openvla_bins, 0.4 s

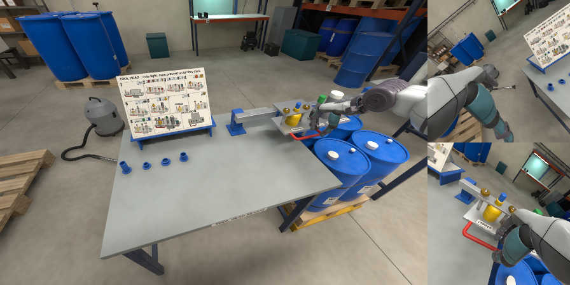R 477 -58 720, -1 72 69, -23 -67 70, 26, tips 21 34 153, 33 81 154, 9 81 154. L -649 -31 341, 0 72 70, 25 68 -69, 119, tips 21 14 152, 30 -130 154, 6 -130 154. Base. Head -14 44. Camera 647, 0 -72 -69

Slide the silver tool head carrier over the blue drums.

128 142 141 128 129 128 56 128 128 128 128 128 128 128 128 128 128 128 128 128 128 128 255 128 128 128 128 128 128 128 128 128 128 128 128 128 128
